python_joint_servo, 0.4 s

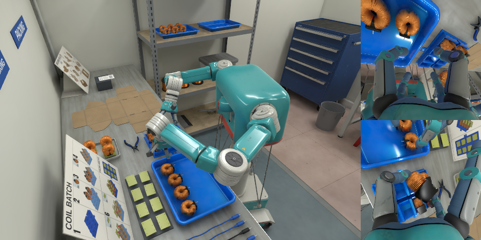R joints 85 20 -51 97 -114 82 -51, 467 97 950, 31 48 -82, 76 -64 -9, 55, tips 0 -34 123, 98 0 107, 0 34 123, -96 0 108. L joints 75 64 -51 95 -66 91 48, 469 222 930, -16 -40 -90, 99 -6 -14, 69, tips 0 41 124, 41 0 123, 0 -41 123, -41 0 123. Torso joints 324. Base. Camera 510 957 1604, -11 -81 -58, -99 15 -2
right.servo_j([1.489, 0.351, -0.890, 1.689, -1.998, 1.434, -0.884])
right.gripper.move(0.055)
right.move_thumb(0.000, -0.034, 0.123)
right.move_index(0.098, 0.000, 0.107)
right.move_middle(0.000, 0.034, 0.123)
right.move_ring(-0.096, 0.000, 0.108)
left.servo_j([1.313, 1.111, -0.890, 1.650, -1.160, 1.596, 0.831])
left.gripper.move(0.069)
left.move_thumb(0.000, 0.041, 0.124)
left.move_index(0.041, 0.000, 0.123)
left.move_middle(0.000, -0.041, 0.123)
left.move_ring(-0.041, 0.000, 0.123)
torso.move(0.324)
base.move(0.000, 0.000, 0.000)

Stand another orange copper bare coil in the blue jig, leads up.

right.servo_j([1.598, 0.255, -0.953, 1.568, -2.026, 1.660, -0.490])
right.gripper.move(0.040)
right.move_thumb(0.000, -0.010, 0.113)
right.move_middle(0.000, 0.001, 0.108)
right.move_ring(-0.097, 0.000, 0.107)
left.servo_j([1.370, 1.070, -0.984, 1.713, -1.405, 1.688, 0.554])
